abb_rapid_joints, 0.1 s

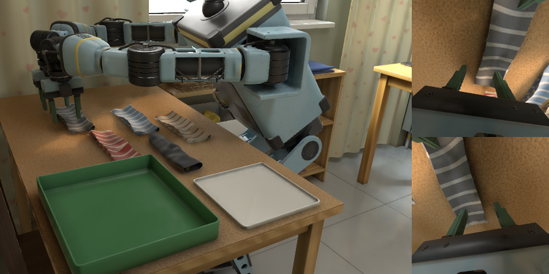R joints 121 26 -84 70 87 -94 -55, 627 -179 37, -5 1 -100, 99 15 -5, 60. L joints 123 -8 -89 47 90 -92 -27, 604 -52 38, -5 1 -100, -99 -16 5, 60. Torso joints 279. Base. Camera 679 1203 506, -37 -84 -40, -92 38 5
T_ROB_R: MoveAbsJ [120.6,26.3,-84.0,70.5,87.4,-94.3,-54.6], vmax, fine, tool0;
T_ROB_R: g_MoveTo 60.1;
T_ROB_L: MoveAbsJ [123.3,-7.6,-88.5,46.7,89.7,-92.2,-26.6], vmax, fine, tool0;
T_ROB_L: g_MoveTo 60.4;
Set_torso [279.4];
Set_base [0.0,0.0,0.0];

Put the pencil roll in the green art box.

T_ROB_R: MoveAbsJ [121.2,26.5,-83.7,71.0,87.7,-95.1,-54.2], vmax, fine, tool0;
T_ROB_L: MoveAbsJ [124.0,-7.3,-88.0,47.4,90.0,-93.0,-26.1], vmax, fine, tool0;
Set_base [0.1,0.0,0.0];
